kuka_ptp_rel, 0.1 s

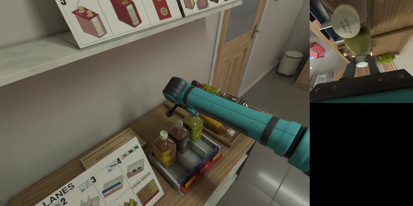R joints 17 -3 96 -32 89 95, 561 -273 219, -19 -50 -85, 94 -35 0, 33. Camera 392 309 769, 43 -65 -63, -86 -50 -7

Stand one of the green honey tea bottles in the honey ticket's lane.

GRIP(24.1)
